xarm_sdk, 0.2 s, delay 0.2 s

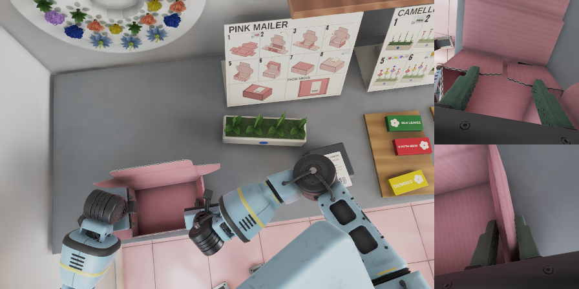R 462 0 37, 49 -13 -86, -29 -96 -1, 23. L 529 211 87, 1 -1 -100, 96 -29 1, 70. Base. Camera 369 -1 1015, 24 -12 -96, -43 -90 0
right.set_servo_cartesian([462.4, -0.2, 36.9, -179.2, -30.3, -17.0])
right.set_gripper_position(175)
left.set_servo_cartesian([529.4, 210.9, 86.8, 179.4, 0.6, 73.2])
left.set_gripper_position(542)
base.move(0.0, 0.0, 0.0)

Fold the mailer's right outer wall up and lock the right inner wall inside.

right.set_servo_cartesian([462.8, -5.6, 31.7, -179.4, -30.9, -17.2])
right.set_gripper_position(69)
left.set_servo_cartesian([527.6, 211.5, 74.6, 180.1, 0.5, 73.1])
left.set_gripper_position(550)
